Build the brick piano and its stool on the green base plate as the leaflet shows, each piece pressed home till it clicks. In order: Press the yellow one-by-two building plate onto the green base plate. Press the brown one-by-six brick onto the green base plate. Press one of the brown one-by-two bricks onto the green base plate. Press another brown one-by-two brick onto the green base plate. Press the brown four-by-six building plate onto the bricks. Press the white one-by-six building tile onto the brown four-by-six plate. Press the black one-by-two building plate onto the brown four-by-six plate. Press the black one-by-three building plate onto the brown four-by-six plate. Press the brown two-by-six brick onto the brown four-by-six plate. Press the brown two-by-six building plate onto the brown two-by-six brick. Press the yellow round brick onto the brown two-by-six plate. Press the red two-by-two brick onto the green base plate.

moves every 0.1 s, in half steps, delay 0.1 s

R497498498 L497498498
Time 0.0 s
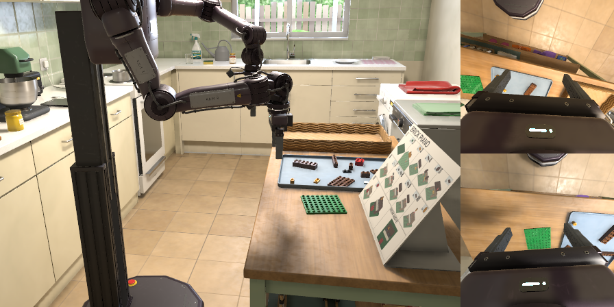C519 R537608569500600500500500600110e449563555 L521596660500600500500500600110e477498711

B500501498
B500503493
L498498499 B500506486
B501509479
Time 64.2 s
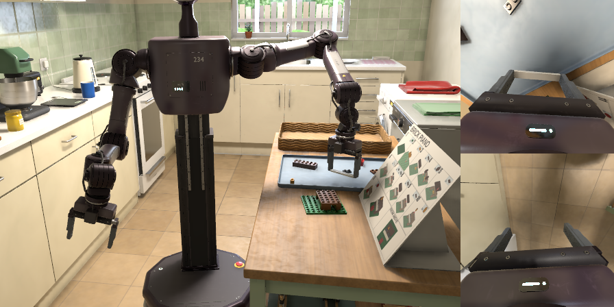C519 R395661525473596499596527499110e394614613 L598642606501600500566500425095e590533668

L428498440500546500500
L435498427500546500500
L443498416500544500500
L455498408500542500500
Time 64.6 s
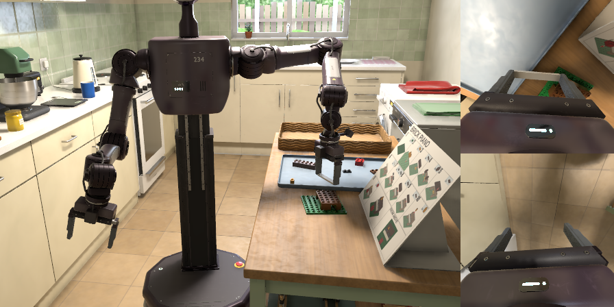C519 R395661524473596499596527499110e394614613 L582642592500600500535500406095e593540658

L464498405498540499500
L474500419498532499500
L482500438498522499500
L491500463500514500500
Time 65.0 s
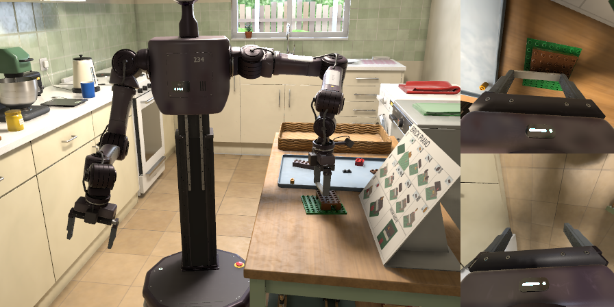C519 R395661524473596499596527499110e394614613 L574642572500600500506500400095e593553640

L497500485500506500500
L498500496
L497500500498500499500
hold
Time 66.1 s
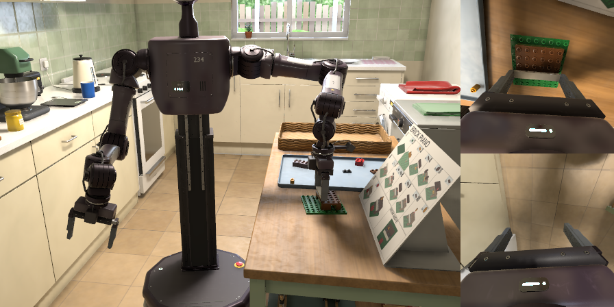C519 R395661524473596499596527499110e394614613 L573643567501600500500500400095e592556635

L499506502501500496500
L499506502
L499506502
L499508502
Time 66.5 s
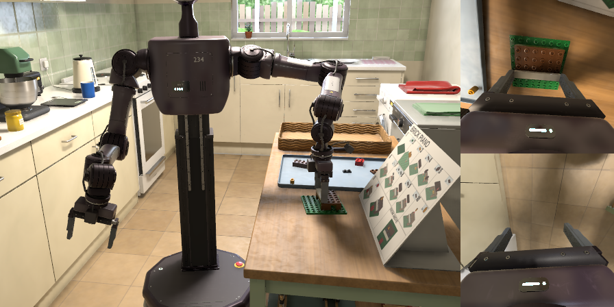C519 R395661524473596499596527499110e394614613 L573644567503600500500500400095e592556634

L499514502
L499518502
L499522502
L499522502
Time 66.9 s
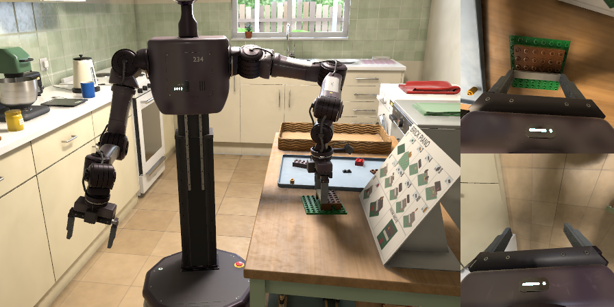C519 R395661525473596499596527499110e394614613 L573645567503600500500500400095e592557634

L498522503
hold
hold
L498518503
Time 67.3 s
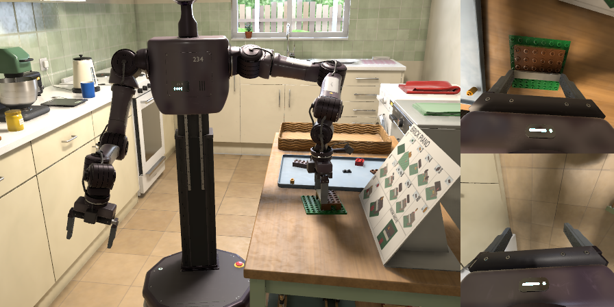C519 R395661525473596499596527499110e394614613 L573645567503600500500500400095e592557633

L498514503
L498512503
L499508502
L499504502
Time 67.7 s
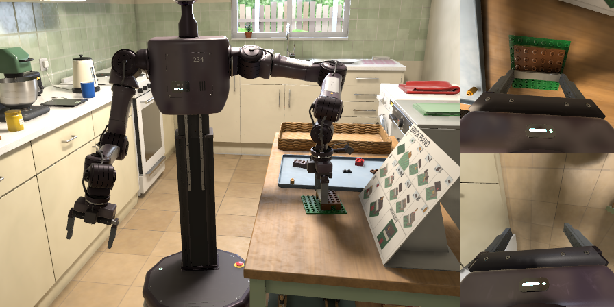C519 R395661524473596499596527499110e394614613 L573645567503600500500500400095e592557634

L499502502
L498500503
L498498503500500500511
hold
hold
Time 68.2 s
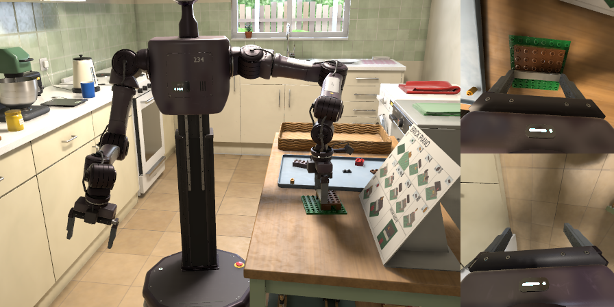C519 R395661524473596500596527499110e394614613 L573645566503600500500500400095e592557634

hold
hold
hold
L499496502
L499488502
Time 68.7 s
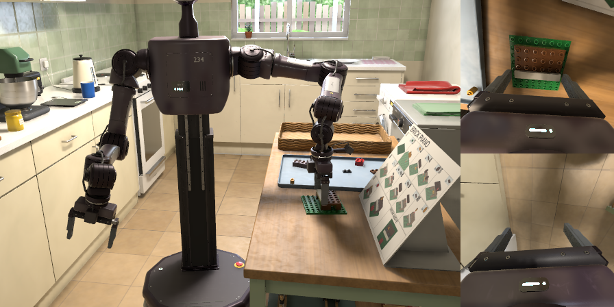C519 R395661524473596499596527499110e394614613 L573645567503600500500500400106e592557634

L499478504
L505474516
L514474528500498500460
L527484551500500500460
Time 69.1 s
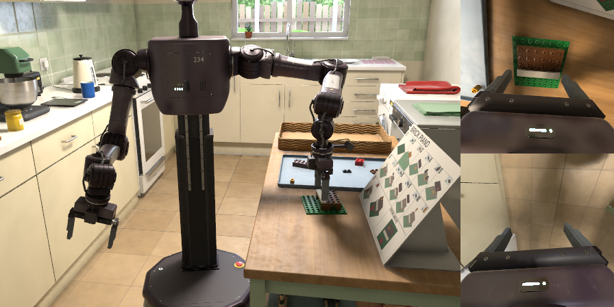C519 R395661524473596500596527499110e394614613 L574642568503600500500500400106e592555636

L537498574499500502460
L547504594
L554502604502500501460
L559502608502500501460e488442584
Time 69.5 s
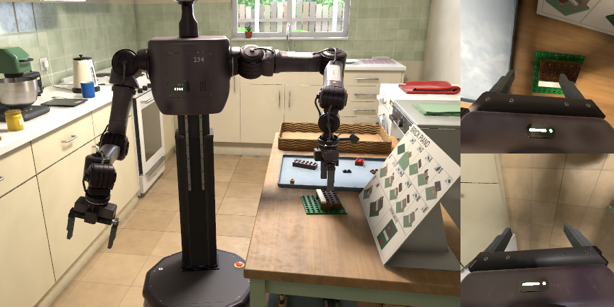C519 R395661524473596499596527499110e394614613 L582640583502600500500500400086e594545651

L559502608499500502460e480446583
L557502609499500502463
L558504612
L559504608
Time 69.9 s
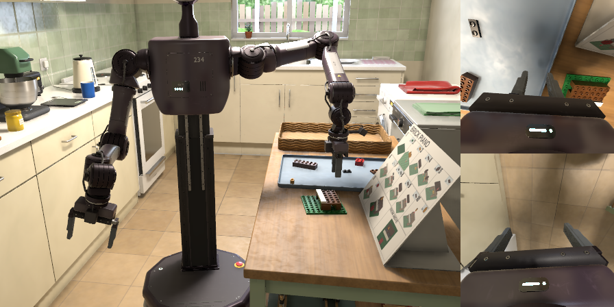C519 R395661525473596499596527499110e394614613 L596641607501600500500500400032e590532669

L558504605499500502500
L550504593e476474535
L540502579e483484522
L529502555e490492513
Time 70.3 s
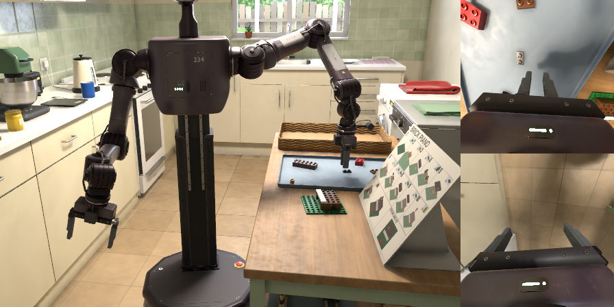C519 R395661525473596499596527499110e394614613 L610643631500600500500500400023e582522680

L516504535
L505502516
L501500506
hold
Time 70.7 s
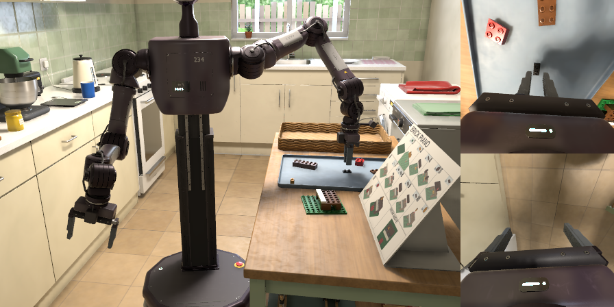C519 R395661524473596500596527499110e394614613 L613643638500600500500500400023e582521681

hold
hold
L498508503
L498516503
L498524503
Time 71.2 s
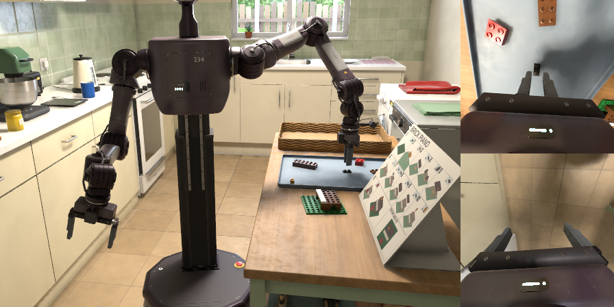C519 R395661524473596499596527499110e394614613 L613644638500600500500500400023e582521681

L498528503500498500500
L498522503
L499512502500500500477
L497506500
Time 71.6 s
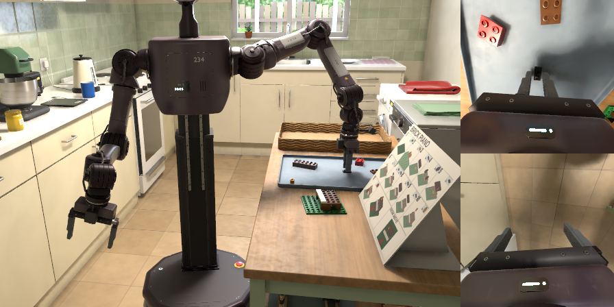C519 R395661524473596499596527499110e394614613 L613650638500600500501500400023e584524679

hold
hold
hold
hold
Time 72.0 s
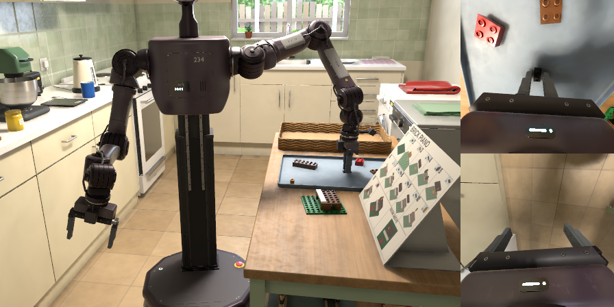C519 R395661524473596499596527499110e394614613 L613651638500600500501500400017e584524678

hold
hold
L499496502
L499486502
L499474502
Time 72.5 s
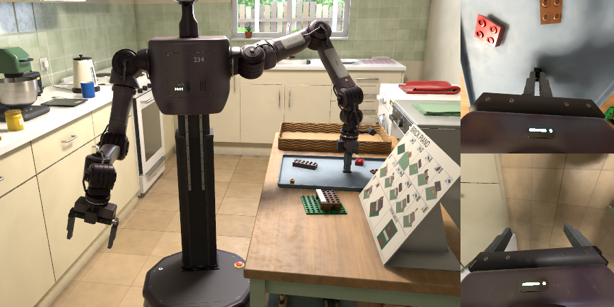C519 R395661525473596499596527499110e394614613 L613651638500600500501500400009e584524678

L496460499500502500500
L492452491500508500500
L481462475500520500500
L473478457500532500500
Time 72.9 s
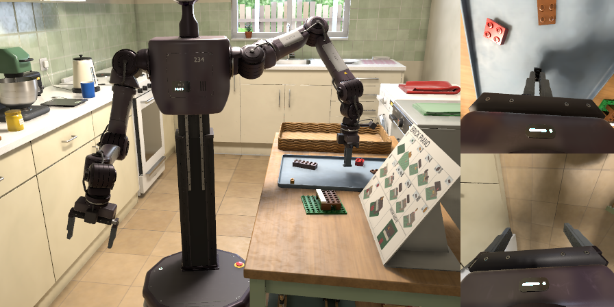C519 R395661525473596499596527499110e394614613 L613643637500600500498500400009e582520681

L463492436500546500500e517514478
L454496419500558500500e524524468
L448496410500564500500
L445496407500568500500
